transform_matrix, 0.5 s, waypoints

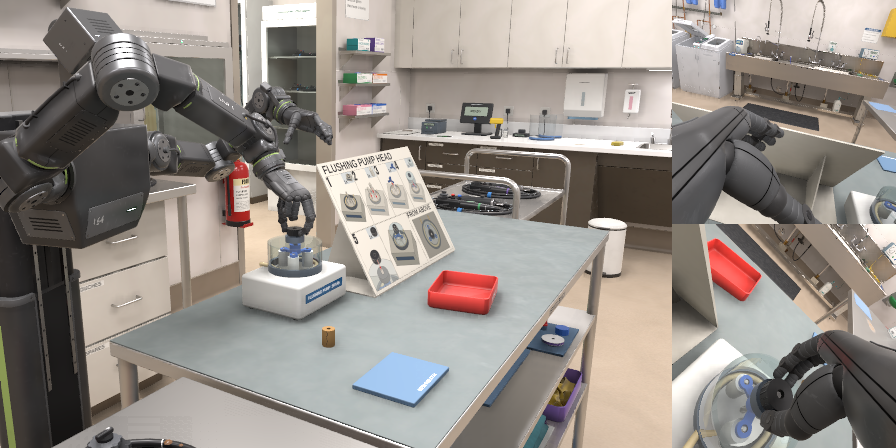R 523 3 1054, -1 -1 -100, 95 -31 -1, 31, tips 11 17 104, 20 61 105, 5 60 105, -8 35 48, -18 35 43. L 455 302 1200, 26 -75 -61, -96 -23 -14, 81, tips 13 10 103, 18 -89 104, 3 -89 105, -11 -90 102, -24 -88 86. Base. Camera 898 -1101 1345, -25 94 -24, 97 26 1
right matrix: 0.309 0.951 -0.012 0.523 0.951 -0.309 -0.007 0.003 -0.010 -0.009 -1.000 1.054; gripper: 0.031; thumb: 0.011 0.017 0.104; index: 0.020 0.061 0.105; middle: 0.005 0.060 0.105; ring: -0.008 0.035 0.048; little: -0.018 0.035 0.043
left matrix: 0.033 -0.964 0.262 0.455 -0.623 -0.225 -0.749 0.302 0.781 -0.138 -0.609 1.200; gripper: 0.081; thumb: 0.013 0.010 0.103; index: 0.018 -0.089 0.104; middle: 0.003 -0.089 0.105; ring: -0.011 -0.090 0.102; little: -0.024 -0.088 0.086
base: 0.000 0.000 0.000

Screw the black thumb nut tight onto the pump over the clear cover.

right matrix: -0.803 0.596 -0.002 0.523 0.596 0.803 -0.008 0.003 -0.003 -0.007 -1.000 1.055; gripper: 0.041; thumb: 0.012 0.012 0.104; index: 0.020 0.066 0.105; middle: 0.005 0.066 0.105; ring: -0.008 0.033 0.055; little: -0.018 0.034 0.047
left matrix: 0.033 -0.964 0.262 0.455 -0.625 -0.225 -0.748 0.301 0.780 -0.139 -0.610 1.200
